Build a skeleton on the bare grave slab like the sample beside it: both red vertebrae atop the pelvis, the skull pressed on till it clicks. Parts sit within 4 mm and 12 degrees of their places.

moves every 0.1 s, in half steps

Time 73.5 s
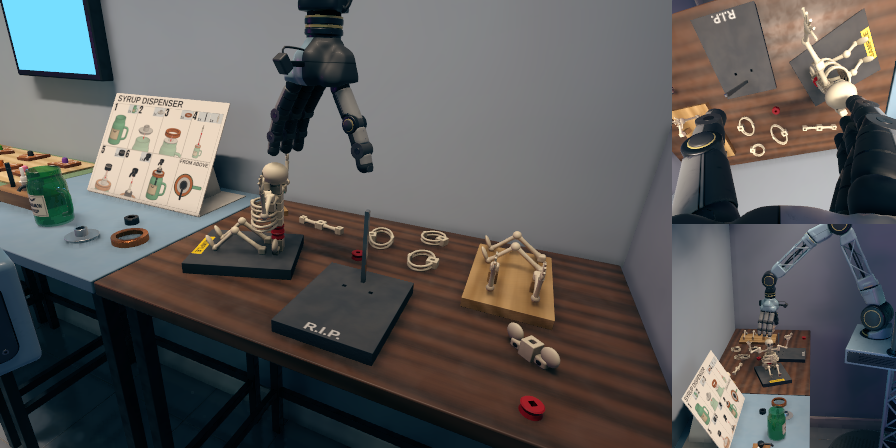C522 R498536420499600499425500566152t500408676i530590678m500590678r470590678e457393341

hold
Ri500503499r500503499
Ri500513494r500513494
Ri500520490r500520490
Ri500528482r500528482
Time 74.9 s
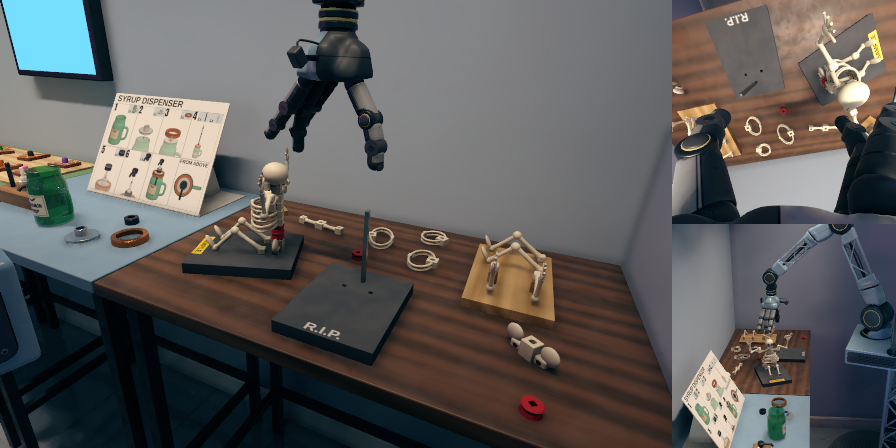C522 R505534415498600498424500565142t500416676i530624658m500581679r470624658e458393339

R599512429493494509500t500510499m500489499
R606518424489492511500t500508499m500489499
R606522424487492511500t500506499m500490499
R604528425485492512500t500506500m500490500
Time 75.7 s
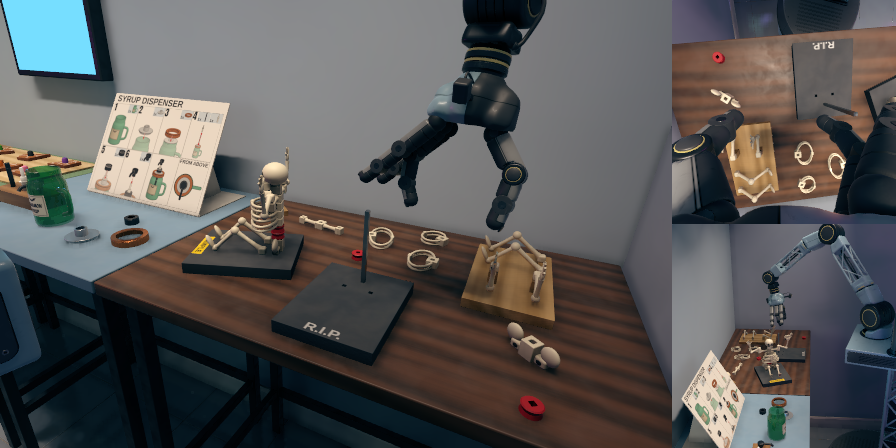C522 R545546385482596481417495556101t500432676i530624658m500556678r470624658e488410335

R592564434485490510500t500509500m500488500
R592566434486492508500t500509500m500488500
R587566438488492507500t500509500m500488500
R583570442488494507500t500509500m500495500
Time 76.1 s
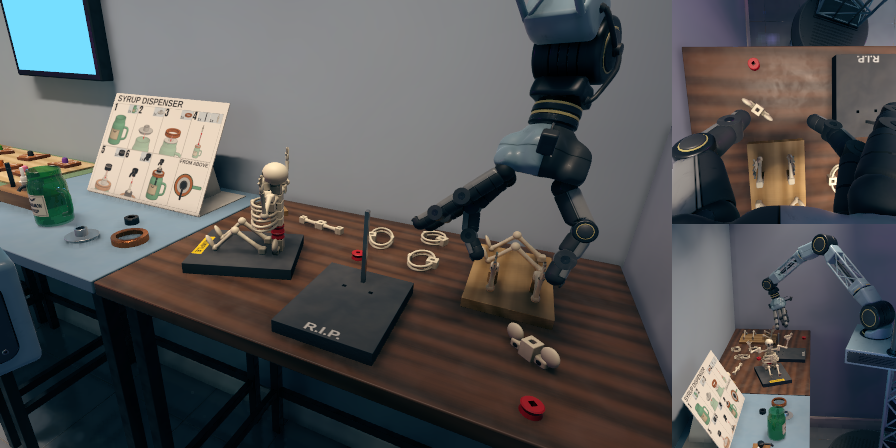C522 R566561369475592469414493551075t500443676i530624658m500541678r470624658e505427336

R567570452491494504500t500509500m500495500
R545568467494496502500t500509500m500496500
R524554484t500511500
R509538495497498499500t500512500m500498500
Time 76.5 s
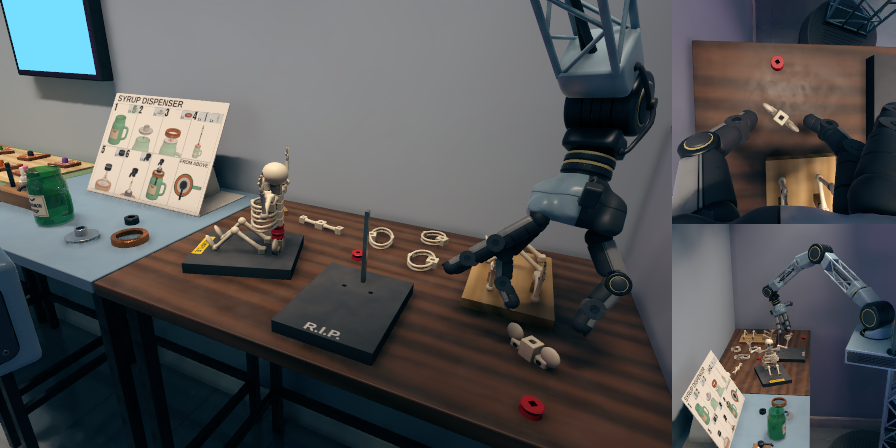C522 R574574363473590465413493549061t500453676i530624658m500537678r470624658e514441337

R502520499t500504499m500494499
Rt500514497i500498502m500476494r500498502
Rt500502500i500501499m500501500r500501499
Rt500502500m500502501
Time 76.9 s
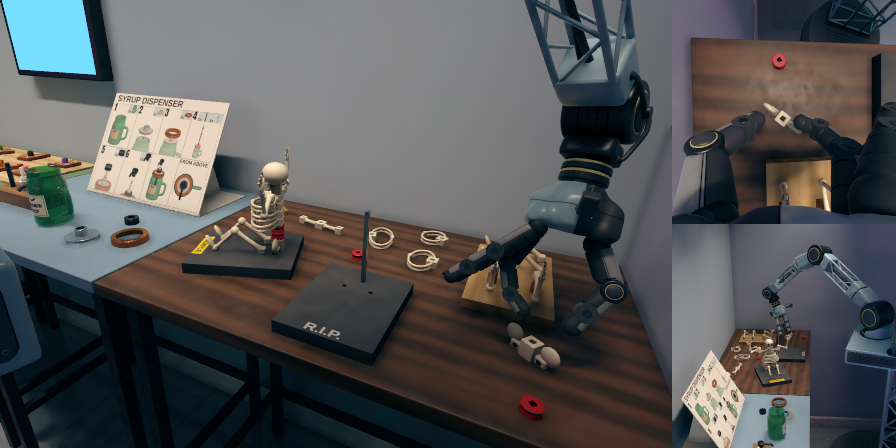C522 R574576363473590464413494549041t500462675i530623659m500526676r470623659e515443338

Rt500499501m500513503
Ri500502498r500502498
R500500500
hold
Ri500503497m500501500r500503497
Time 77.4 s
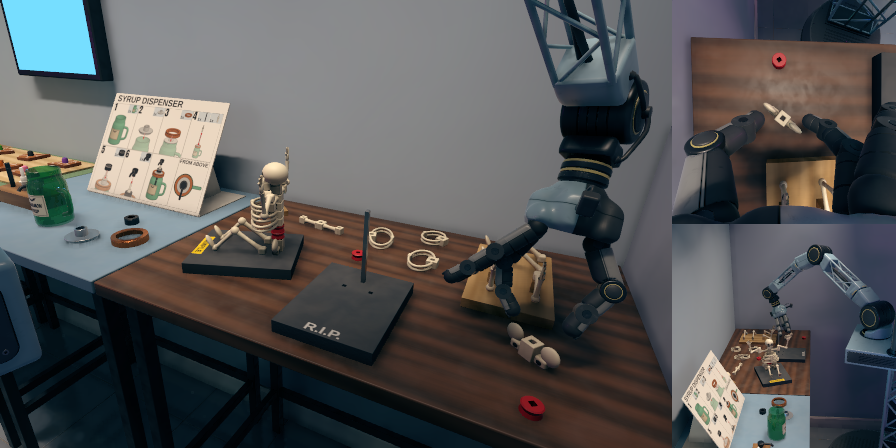C522 R574576363474590464413494549051t500461676i530622659m500536678r470622659e515443338

R498512501
R497528503500502500500
R495540504
R496542501500502500500
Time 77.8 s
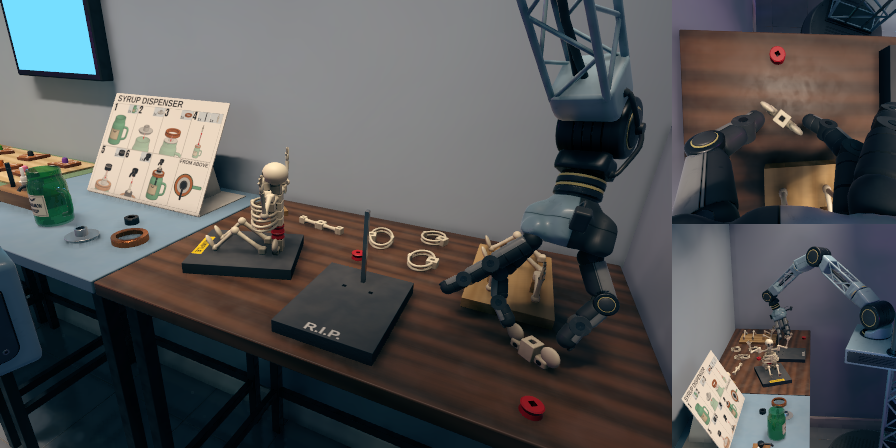C522 R574582363473589464413494550052t500461676i530622659m500536678r470622659e516445339

R498536501
R500524500
R498514501
hold
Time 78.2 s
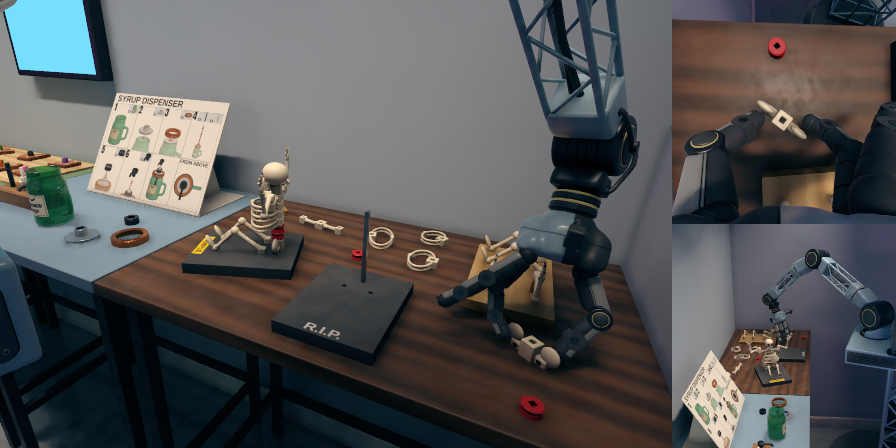C522 R574586363473590465414494550052t500461676i530622659m500536678r470622659e518449340

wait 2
Rt500502500i500502498m500498500r500502498
Rt500504500m500495500
Rt500504500
Rt500504500m500495500
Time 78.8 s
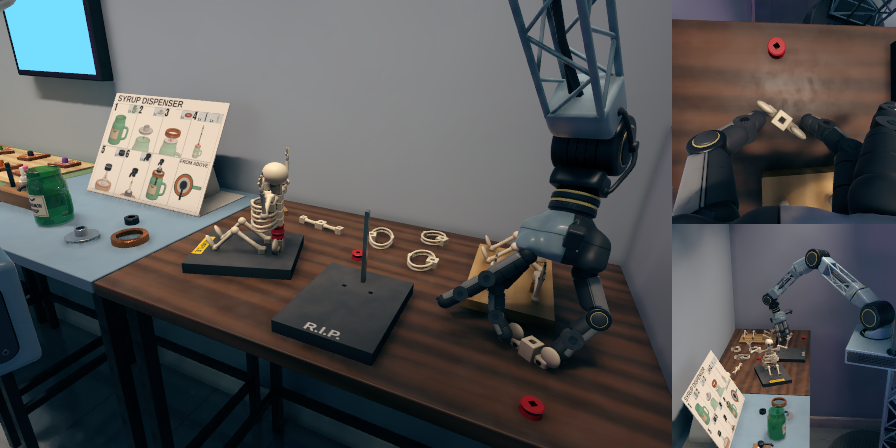C522 R574586363473590465414494550047t500463676i530622660m500534678r470622660e518449340

Rt500504500m500495500
Rt500504500m500495500
Rt500504500m500495500
Rt500504500m500495500
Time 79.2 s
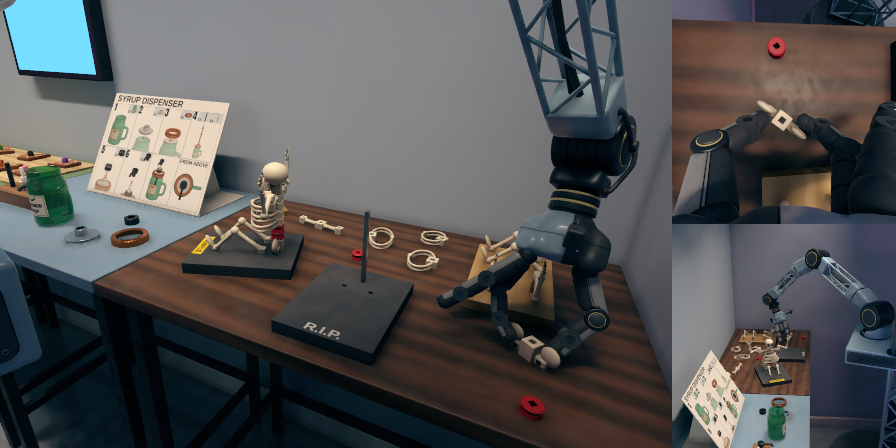C522 R574586363473590465414494550036t500468676i530621660m500527678r470621660e518449340

Rt500504500m500496500
Rt500504500m500496500
Rt500504500m500496500
Rt500504500m500496500
Rt500504499m500493498
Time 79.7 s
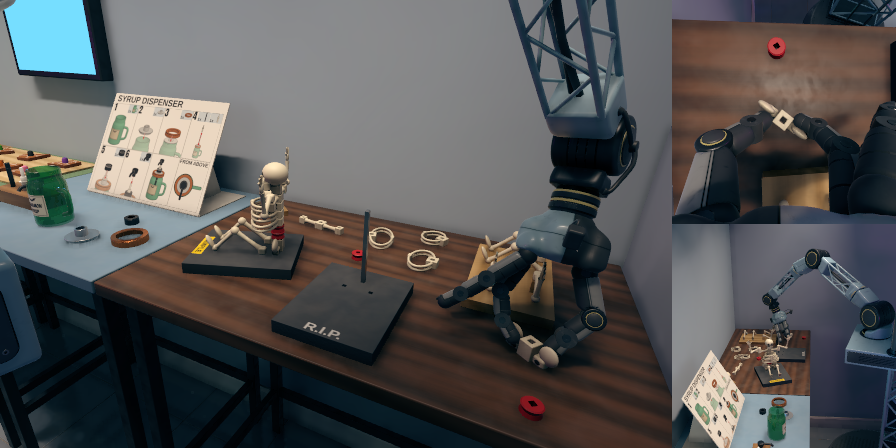C522 R574586363473590465414494550027t500472676i530621660m500523678r470621660e518449340

Rt500512496i500499500m500480492r500499500
Rt500520492i500496503m500469485r500496503
Rt500522491i500493506m500467484r500493506
R500496500t500523491i500494504m500468485r500494504
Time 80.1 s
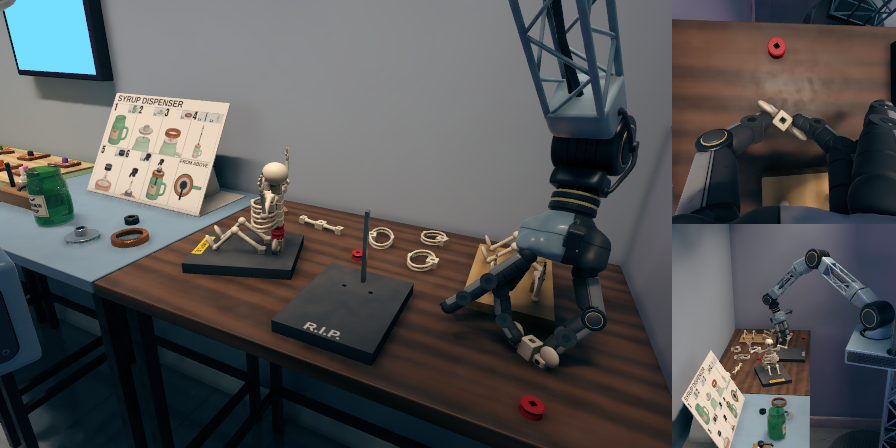C522 R574586363473590465414494550024t500473675i530614666m500520677r470614666e518449340

R500484500i500496503r500495503
R494468502500498500500i500496503r500496503
R479444512500492500500i500494504r500492505
R460428524500484500500i500497502m500469486
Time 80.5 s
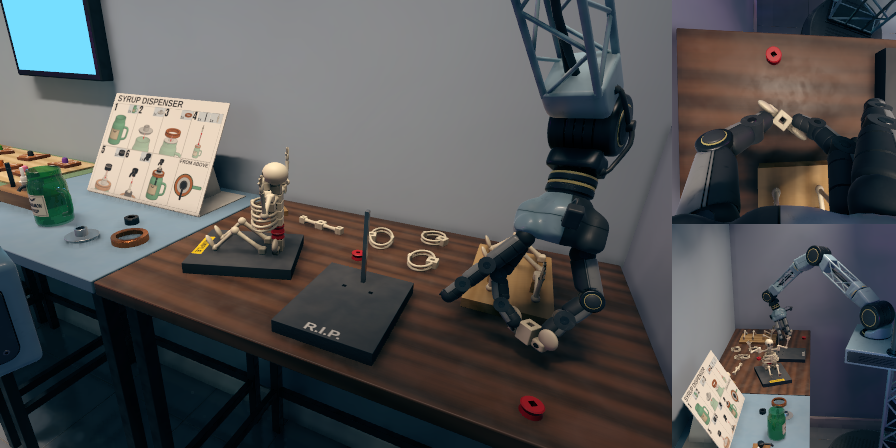C522 R572580364474590464412494548024t500473675i530609669m500520677r470609670e515444340

R438422539500476500500r500497502
R419430546500470500500i500499500r500497501
R410436555500464500500
R406440556498462501500i500498501r500498501
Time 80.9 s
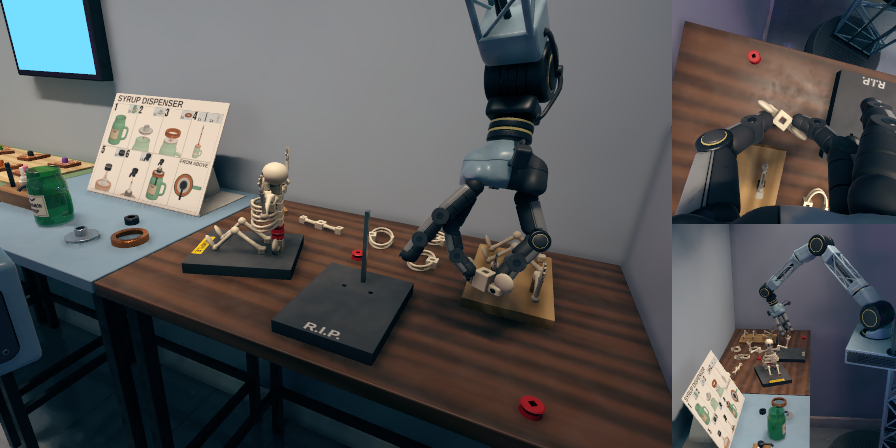C522 R555563375484590459403494524024t500473675i530606671m500520677r470602673e503427343

R406442556498460501500i500495503r500496502
R405442554498462501500
R407442553498464501500
R411446552499468503500r500497501
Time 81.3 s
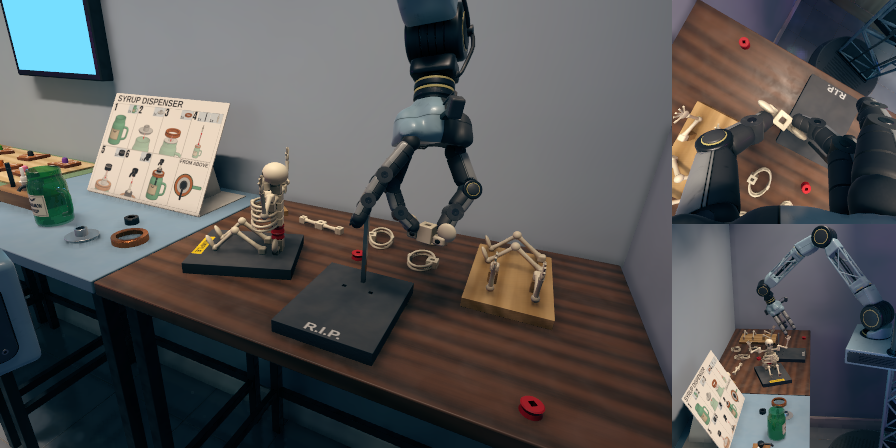C522 R538553385495590456400495500024t500473675i530602674m500520677r470599675e488414346

R422454548501474502500
R434462539501482502500r500497501
R448474531498490501500
R464486523498494501500
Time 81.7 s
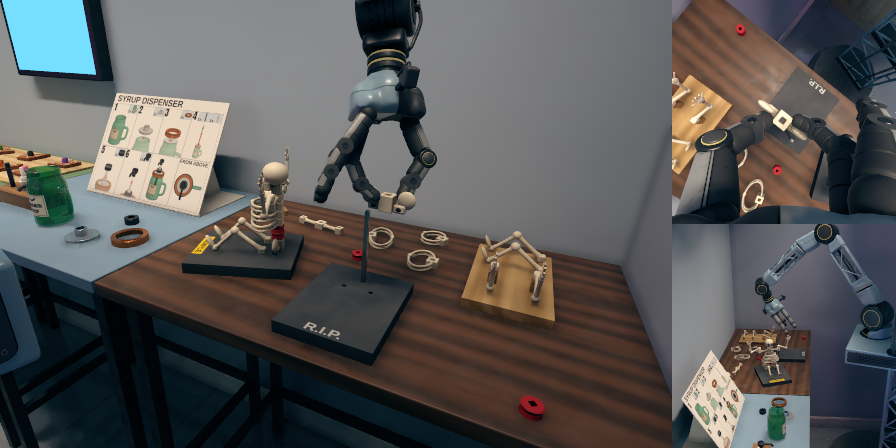C522 R522544394502589455401495485024t500473675i530601674m500520677r470596676e478407348

R479498512
R489502504
R496502501
hold
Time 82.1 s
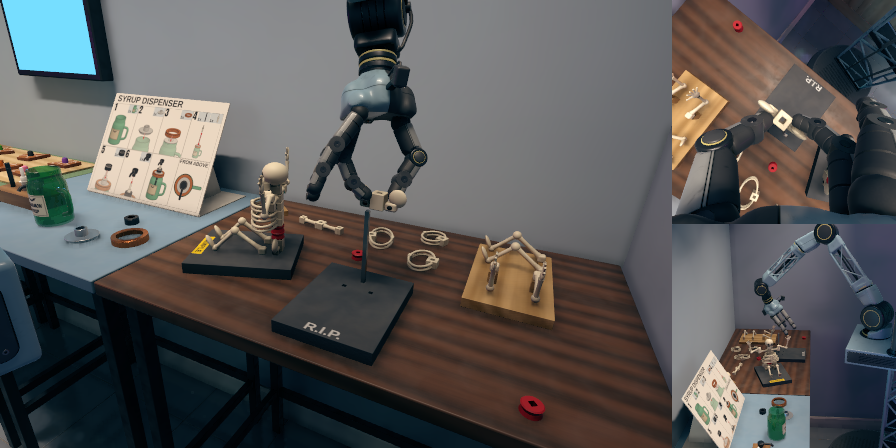C522 R520544396502589455401494484024t500473675i530601674m500520677r470596676e477407349

hold
hold
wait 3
R491500516502498499500
R482500531504498499500
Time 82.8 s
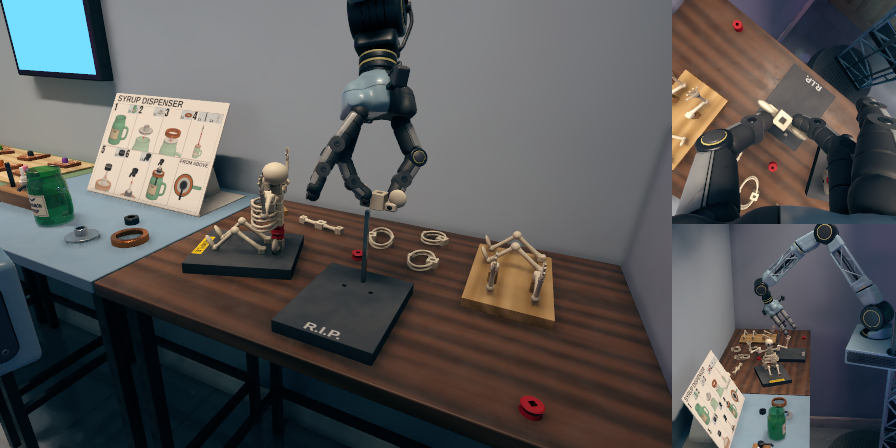C522 R520544396502589455401494484024t500473675i530601674m500520677r470596676e477407349

R479502534505496496500
R484506525505496496500
R494510511503498497500
R499514503
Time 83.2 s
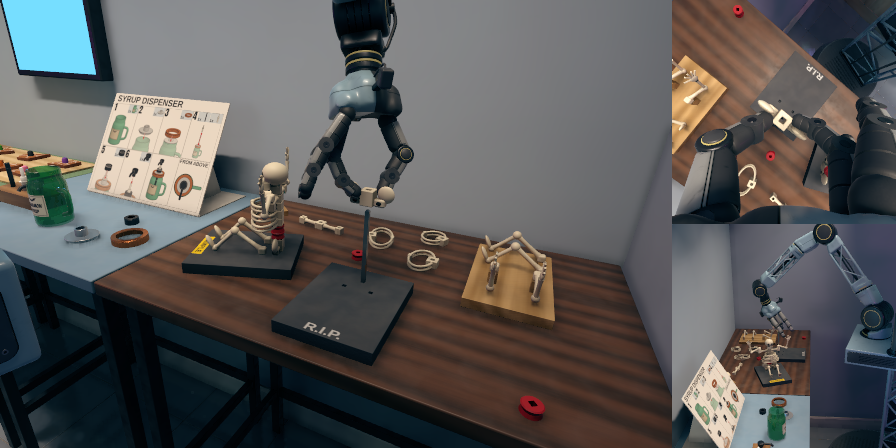C522 R517546402505591458402497481024t500473675i530601674m500520677r470596676e475407351

R500514500502500499500
R500514500
hold
hold
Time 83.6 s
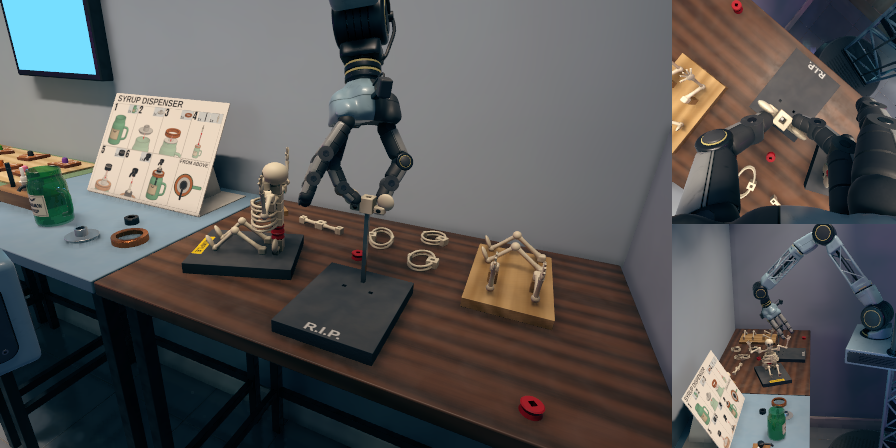C522 R517549402505591459402498481024t500473675i530601674m500520677r470596676e476408352

hold
hold
R500518500e514512503
R500540500
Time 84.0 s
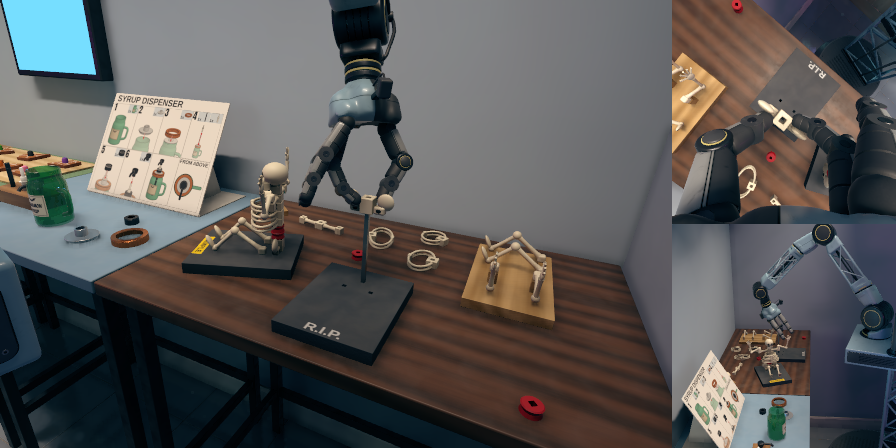C522 R517549402506591459402498481024t500473675i530601674m500520677r470596676e477408352

R500558500
R500564500
R500568500
R500570500t500523491m500470487r500499500
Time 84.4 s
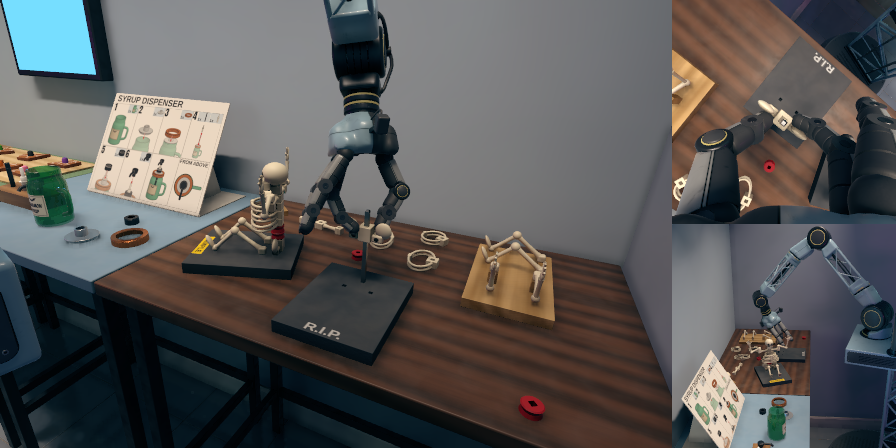C522 R517563402505591459402497481024t500473675i530601674m500520677r470596676e482415357

R500568500
R500566500
R499556498
R500544500
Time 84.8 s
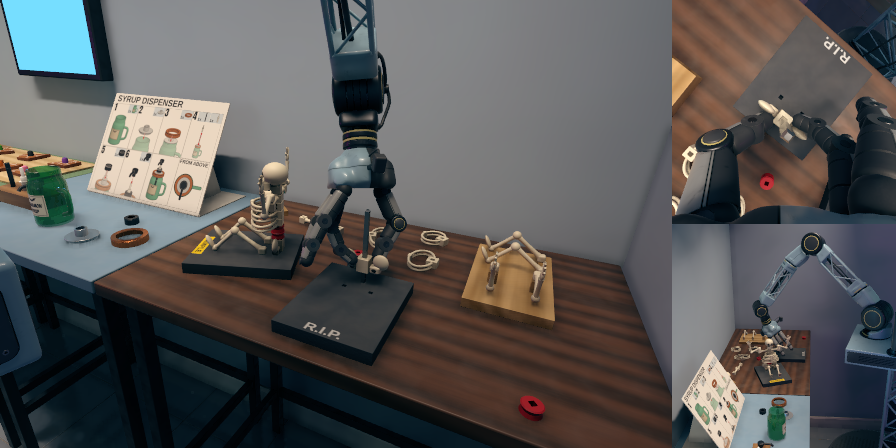C522 R517575402505591459402497482024t500474675i530601674m500521677r470595676e487423363

R498528501
R498516501
hold
hold
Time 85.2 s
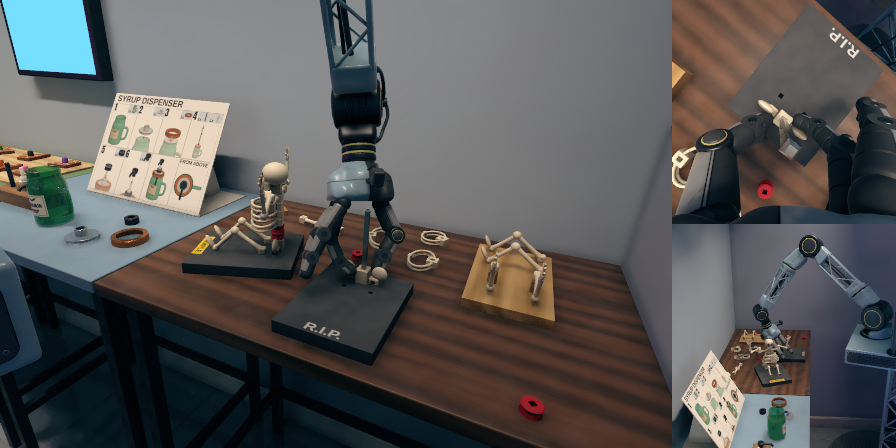C522 R517581402506591459402498481024t500474675i530601674m500521677r470595676e488425364

hold
Rt500512496m500484495
Rt500501500m500499500
Rt500499500m500501500
hold
